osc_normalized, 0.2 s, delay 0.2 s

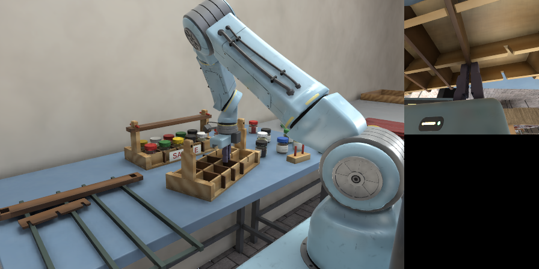R 538 -188 53, 0 -1 -100, 27 -96 1, 5. Base. Camera -94 486 383, 72 -64 -26, -67 -75 0

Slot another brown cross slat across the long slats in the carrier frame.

[0.000, 0.000, 0.006, 0.001, -0.003, 0.014, 0.45, 0.000, 0.000, 0.000]
